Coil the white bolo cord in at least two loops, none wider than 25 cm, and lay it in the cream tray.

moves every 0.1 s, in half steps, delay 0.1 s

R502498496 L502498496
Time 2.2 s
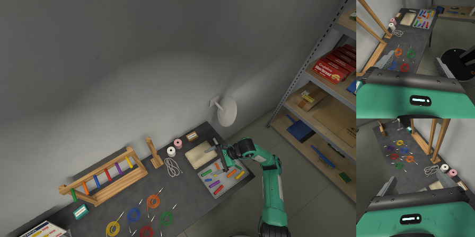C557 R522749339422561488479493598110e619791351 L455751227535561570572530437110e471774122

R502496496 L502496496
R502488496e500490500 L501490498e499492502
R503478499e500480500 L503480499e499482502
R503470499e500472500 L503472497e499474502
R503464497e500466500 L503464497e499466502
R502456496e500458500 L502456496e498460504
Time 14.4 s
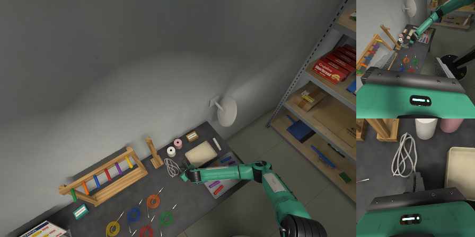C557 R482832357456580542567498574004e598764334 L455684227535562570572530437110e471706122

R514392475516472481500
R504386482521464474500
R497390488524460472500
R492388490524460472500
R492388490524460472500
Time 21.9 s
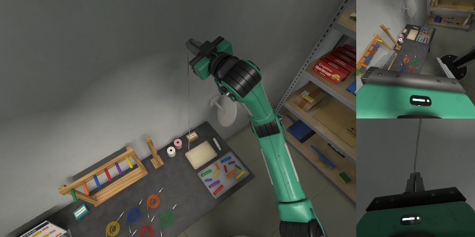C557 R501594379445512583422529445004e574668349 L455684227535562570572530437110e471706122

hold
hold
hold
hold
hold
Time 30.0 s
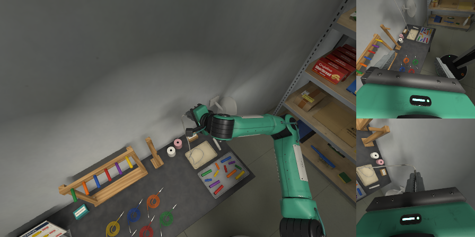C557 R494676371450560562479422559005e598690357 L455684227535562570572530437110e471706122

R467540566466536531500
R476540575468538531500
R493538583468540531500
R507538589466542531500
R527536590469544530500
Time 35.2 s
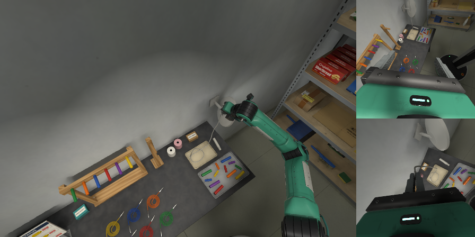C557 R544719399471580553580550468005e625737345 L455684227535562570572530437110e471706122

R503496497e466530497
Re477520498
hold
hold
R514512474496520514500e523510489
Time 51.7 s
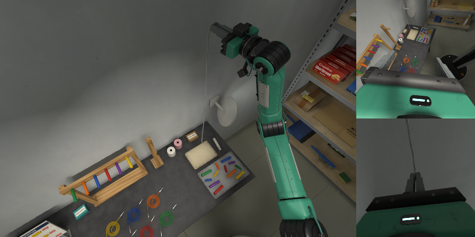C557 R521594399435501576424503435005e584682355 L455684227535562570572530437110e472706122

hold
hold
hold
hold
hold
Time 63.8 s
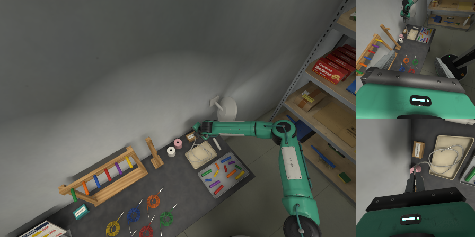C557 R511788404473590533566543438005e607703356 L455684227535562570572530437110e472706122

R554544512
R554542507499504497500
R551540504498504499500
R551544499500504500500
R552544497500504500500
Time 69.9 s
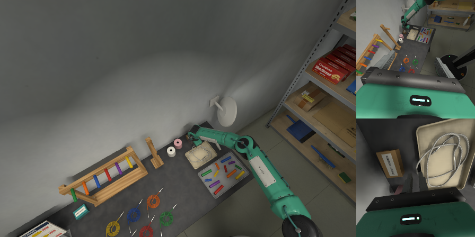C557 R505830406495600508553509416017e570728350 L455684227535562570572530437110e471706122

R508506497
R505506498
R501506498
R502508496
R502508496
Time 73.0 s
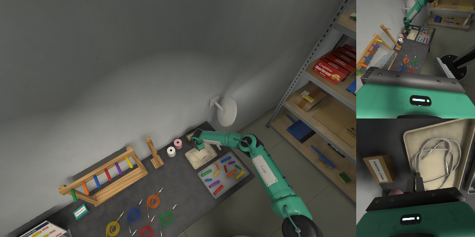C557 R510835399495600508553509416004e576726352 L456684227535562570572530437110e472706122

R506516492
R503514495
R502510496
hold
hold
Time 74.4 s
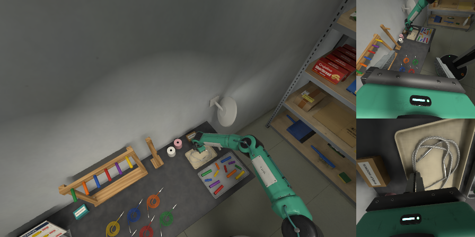C557 R511839398495600507553509416004e575728351 L455684227535562570572530437110e472706122

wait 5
R501498498500500500511
hold
hold
hold
hold
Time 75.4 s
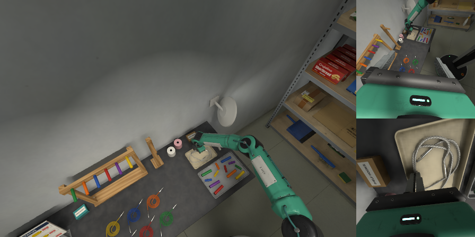C557 R511839398496600507553508416010e574728351 L455684227535562570572530437110e472706122

hold
R503492497
R503480497
R501464498
R503446495502498501500
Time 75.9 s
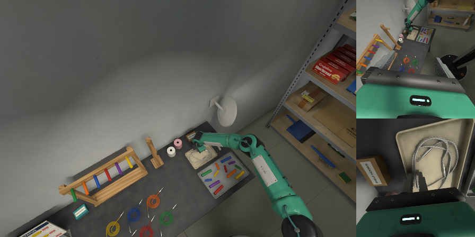C557 R511836398495600507553509416015e576726352 L455684227535562570572530437110e472706122

R509432491505494503500
R517430482512484503500
R524434472516476503500
R528442467520474505500
R528448464519474507500
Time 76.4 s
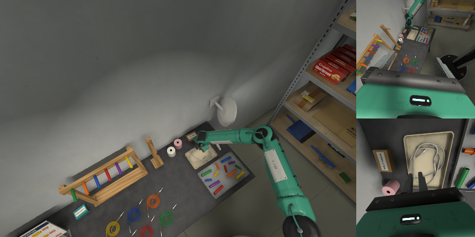C557 R516819393491598519565520427015e593712357 L456684227535562570572530437110e472706122

R528448464519472507500
R527450466520474505500
R527452466520474505500
R528450464522472506500
R528450464522474506500
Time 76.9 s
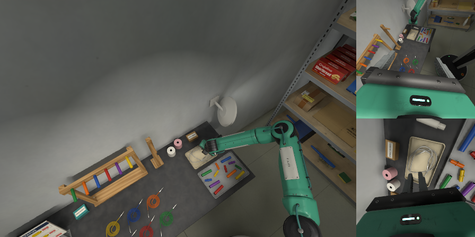C557 R523805383479591534580536452015e611702356 L455684227536562570572530437110e472706122

R527452466519474507500
R523456469517476506500
R522460472516480503500
R518466475512482503500
R514474480510486502500
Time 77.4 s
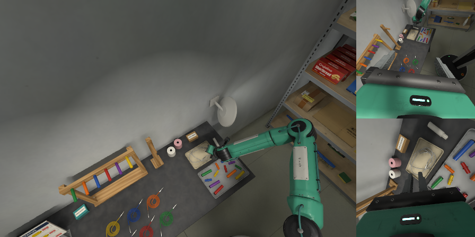C557 R529793375466584543586546479015e623695353 L455684227535562570572530437110e472706122

R510482487508490502500
R507486490505494503500
R505492494
hold
hold
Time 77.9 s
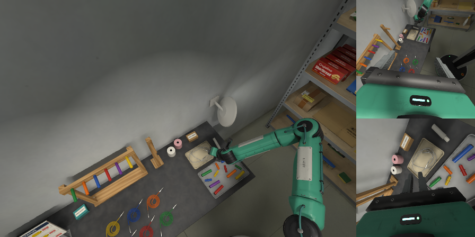C557 R530791373464582545586548483015e626693352 L455684227535562570572530437110e471706122

hold
hold
hold
R501500498
hold
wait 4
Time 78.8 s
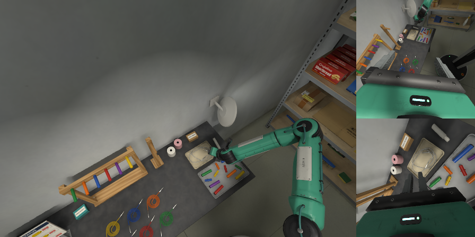C557 R530792373464582545586548483015e626693352 L455684227535562570572530437110e471706122

hold
hold
hold
hold
hold
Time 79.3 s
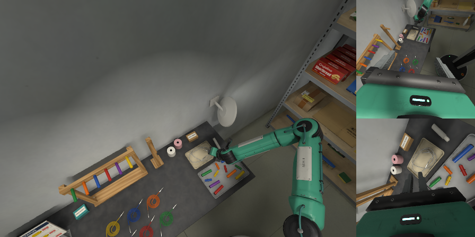C557 R530792373464582545586548483015e626693352 L455684227535562570572530437110e471706122

done
